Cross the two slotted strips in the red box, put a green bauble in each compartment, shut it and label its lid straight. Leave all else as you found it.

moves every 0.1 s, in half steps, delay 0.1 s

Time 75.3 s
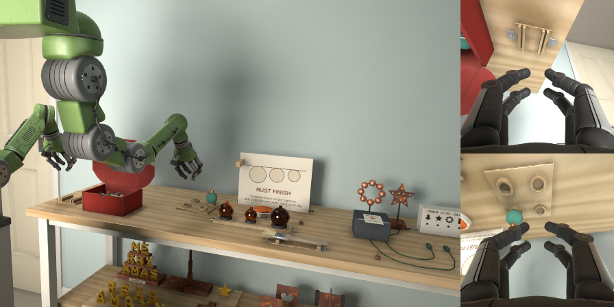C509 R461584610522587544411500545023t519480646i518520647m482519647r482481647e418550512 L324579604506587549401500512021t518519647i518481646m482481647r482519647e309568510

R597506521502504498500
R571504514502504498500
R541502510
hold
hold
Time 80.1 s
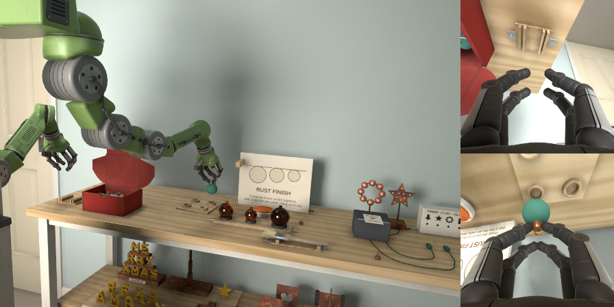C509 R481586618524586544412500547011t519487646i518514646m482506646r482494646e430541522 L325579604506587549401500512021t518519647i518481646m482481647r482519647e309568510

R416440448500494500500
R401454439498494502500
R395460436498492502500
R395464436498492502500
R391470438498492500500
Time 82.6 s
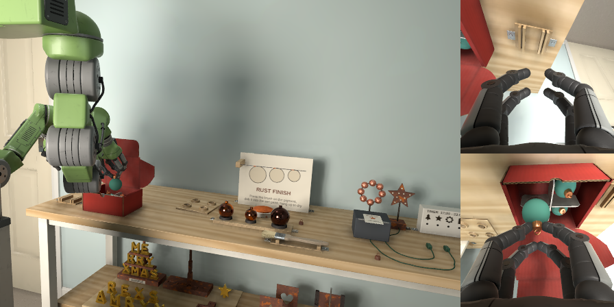C509 R387581584514587548404500528011t519487646i518514646m482506646r482494646e394561487 L324579604506587549401500512021t518519647i518481646m482481647r482519647e309568510

R502558498
R500560498
R500558498
R500548496
R500538496
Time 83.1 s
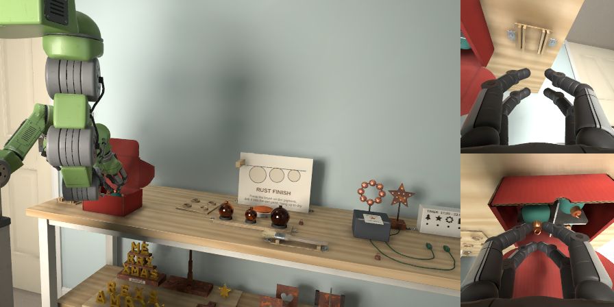C509 R387596584514587548404500528011t519487646i518514646m482506646r482494646e395566483 L324579604506587549401500512021t518519647i518481646m482481647r482519647e309568510

R500530498
R500522498
R500512498
hold
hold
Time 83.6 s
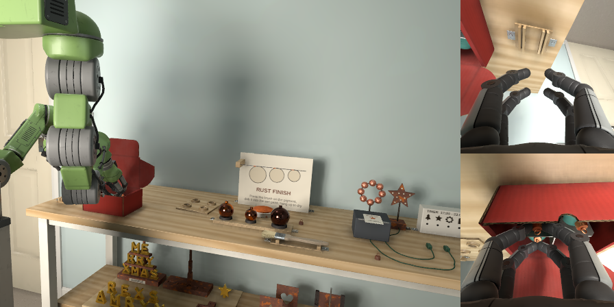C509 R387602584514587548404500528011t519487646i518514646m482506646r482494646e395567481 L324579604506587549401500512021t518519647i518481646m482481647r482519647e309568510

Rt500508497i500485494
Rt500506498i500489496m500491496r500509496 Lt500501500i500499500m500499500r500501500
Rt500502499i500496499m500497499r500503499
Rt500500499i500501500m500501500r500499500 Li500499500
Rt500499500i500502500m500501500r500499500
Rt500499500i500502500m500502500r500498500
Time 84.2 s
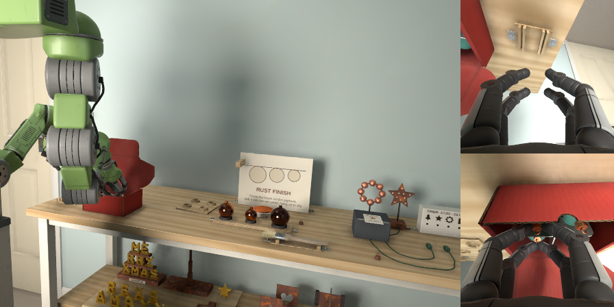C509 R387602584514587548404500528013t519485646i518515647m482507646r482493646e395567481 L324579604506587549401500512023t518519647i518481646m482480647r482520647e309568510

Rt500498500i500502500m500502500r500498500
Rt500494500i500505500m500507500r500493500
Rm500511500r500489500
Rt500497500i500502500
Rm500507500
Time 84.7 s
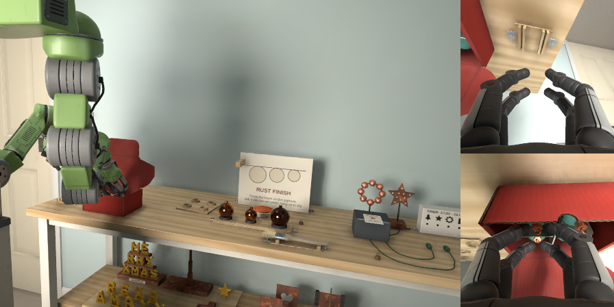C509 R387602584514587548404500528024t519480646i518520647m482513646r482487646e395567481 L324579604506587549401500512023t518520647i518480646m482480647r482520647e309568510

Rt500501500r500497500
hold
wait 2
R500496496
R501476494 L504494502500510502500
R499452490 L510490505498524504500
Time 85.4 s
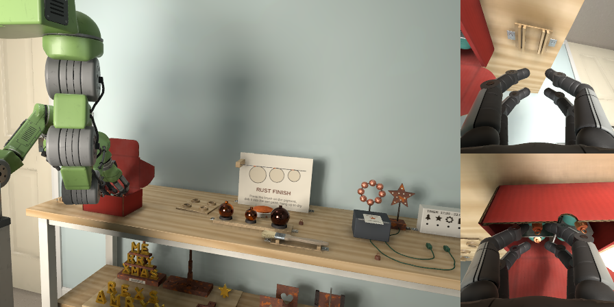C509 R387602584514587548404500528024t519480646i518520647m482520646r482480646e396567481 L324579604506587549401500512023t518520647i518480646m482480647r482520647e309568510

R501424488498494498500 L517486510493538505500
R507410491494486495500 L521484514491550505500
R522412500485468491500 L524480518491558505500
R537426511477450486500 L526478518491562505500
R546436520475440486500 L528478519493564505500
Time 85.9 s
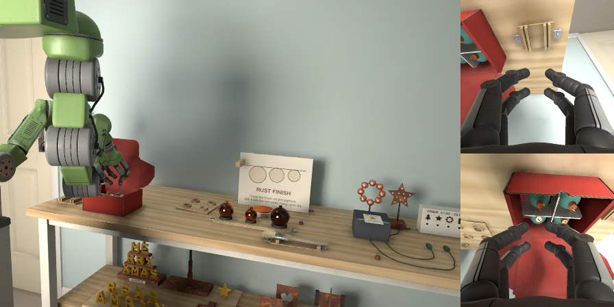C509 R388584582511588546401504517024t519480646i518520647m482520646r482480646e395562486 L329576607518590540411498545023t518520647i518480646m482480647r482520647e309563519

R550442523475436486500 L528478519496566504500
R550446521477434488500 L528478519496566502500
R550450521479432490500 L526476518498566500500
R554456521481432492500 L527478516498566498500
R558462523482430494500 L527478516498566498500
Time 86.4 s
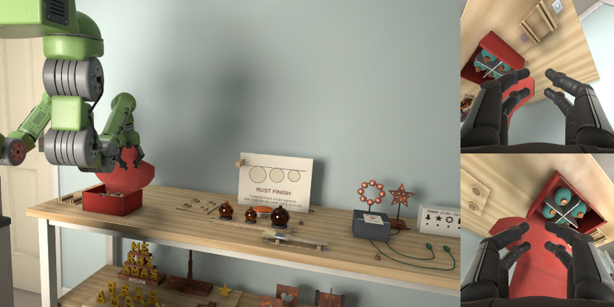C509 R400570588500596530409513459024t519480646i518520647m482520646r482480646e400547501 L337571612534592520450499587023t518520647i518480646m482480647r482520647e309553533

R562470526484430499500 L528478519500566496500
R562476528486430501500 L530478519501566494500
R560480525488434501500 L527480516501560494500
R554482523488440499500 L523482514501552494500
R543486516492454499500 L517486510501540494500
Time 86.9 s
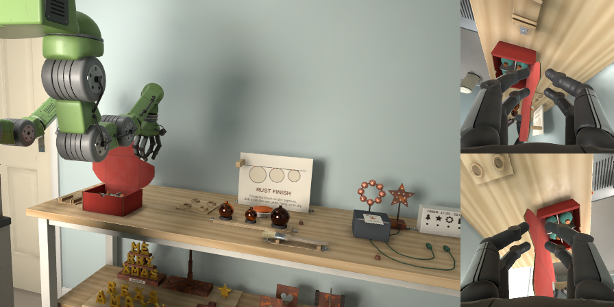C509 R415563595489599512450505414024t519480646i518520647m482520646r482480646e409528516 L344566617542591496506501600023t518520647i518480646m482480647r482520647e310538547

R529490509494468499500 L512490505501528494500
R514496501498484500500 L504494500502514496500
hold
L498498496
L500498496500500500500
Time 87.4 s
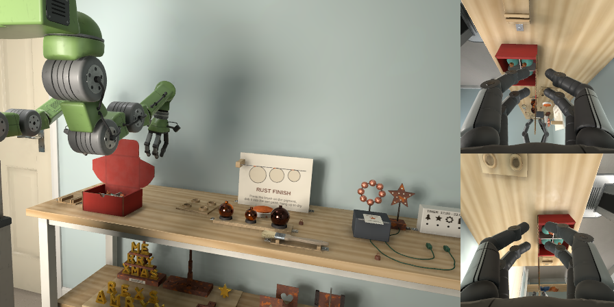C509 R422561598486599504473500404024t519480646i518520647m482520646r482480646e413519522 L347564619544589487528500596023t518520647i518480646m482480647r482520647e311531553

hold
hold
hold
hold
R500498496
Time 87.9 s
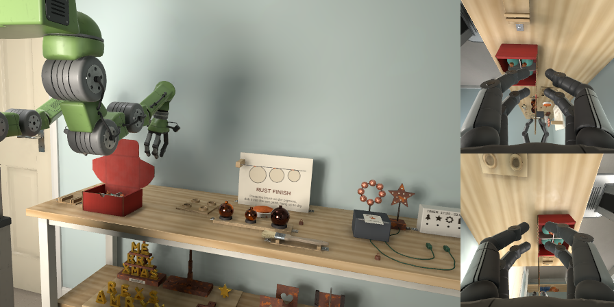C509 R421561598487599504472500404024t519480646i518520647m482520646r482480646e413520522 L347564619544589487528500596023t518520647i518480646m482480647r482520647e311531553

hold
L500498496
L500498496
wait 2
R492514499 L507512495e504502498
R486528501 L515528491
R482538500 L519538490
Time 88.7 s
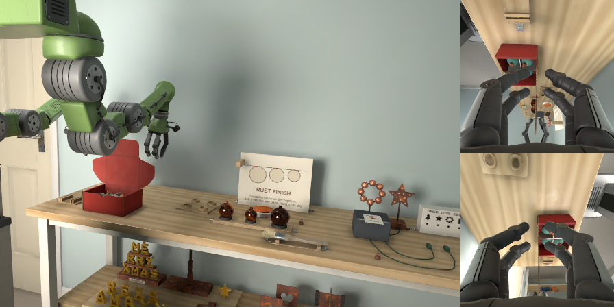C509 R421562598487599504472500404024t519480646i518520647m482520646r482480646e413520522 L347565619544589487528500596023t518520647i518480646m482480647r482520647e312531552

R482538500 L521538492
R482534500 L519534492
R484530501 L515528491
R486524501 L513524493
R490520501 L511520493
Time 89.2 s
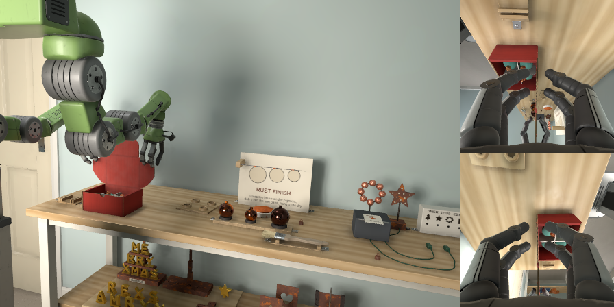C509 R416571599487599504472500404024t519480646i518520647m482520646r482480646e411527522 L352574617544589487528500596023t518520647i518480646m482480647r482520647e314537550

R494512499500502500500 L507510495
L502504496
hold
hold
Rt500502500i500497499m500498500r500502500 Lt500496500i500502500m500503500r500496500
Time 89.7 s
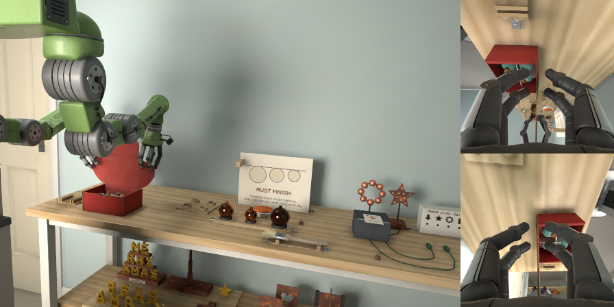C509 R415574599487599504472500404024t519480646i518520647m482520646r482480646e410529522 L354578617544589487528500596023t518520647i518480646m482480647r482520647e314539550

Rt500505500i500494499m500496500r500504500 Lt500494500i500505500m500505500r500494500
Ri500495500 Lt500494500m500505500r500494500
Rt500504500i500496500m500496500r500504500 Lt500494500i500505500m500505500r500494500
Rt500504500i500496500m500496500r500504500 Lt500494500i500505500m500505500r500494500
Rt500504500i500495500m500496500r500504500 Lt500494500i500505500m500505500r500494500
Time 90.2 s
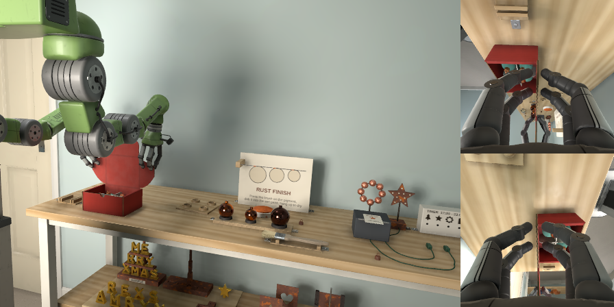C509 R415574599487599504472500404013t519486646i518514646m482516646r482485646e410529522 L354577617544589487528500596010t518512647i518486646m482486647r482513647e314539550

Rt500504500m500496500r500504500 Lt500494500i500505500m500506500r500494500
Rt500504500i500496500m500496500r500504500 Li500505500m500506500r500494500
Rt500504500i500495500m500496500r500504500 Lt500499499i500505500m500506500r500495499
Rt500504500i500495500m500496500r500504500 Lt500494497i500507497m500507496r500492496
Rt499500500i500498500m500496500r500504500 Lt500485492i500518490m500519489r500481489
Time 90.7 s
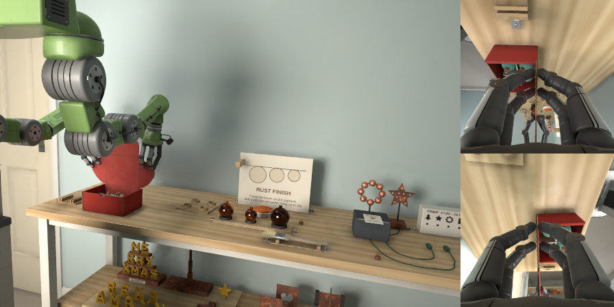C509 R415574599487599504472500404001t519492647i518509647m482510646r482490646e410529522 L353577617544589487528500596000t518507647i518491647m482491648r482507648e314539550

Ri500500499m500496500r500504500 Lt500478487i500528483m500528482r500471481
Rt500505498i500493497m500495498r500504498 Lt500477487i500530482m500531481r500469480
Rt500514494i500481491m500484492r500516492 Lt500478487i500529482m500530481r500470481
Rt501521489i500471484m500474484r500527484
Rt500522487i500469480m500471481r500530481 Lt500479488
Ri500469481r500529482
Rr500528482
hold
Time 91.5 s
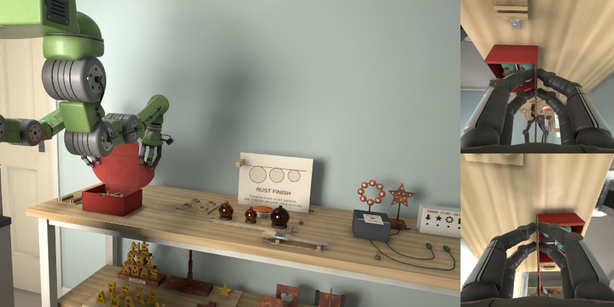C509 R415574599487599504472500404000t518494646i518506646m482507646r482494646e410529522 L354578617544589487528500596000t518504646i518492646m482492646r482505646e314539550

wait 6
R499498494500506500500 L499498494500492500500
R499498492500516500500 L499496490500484500500
R495498488500526500500 L497498486500474500500
R493498483500532500500 L498498482500468500500
R491498483500536500500 L498498480500464500500
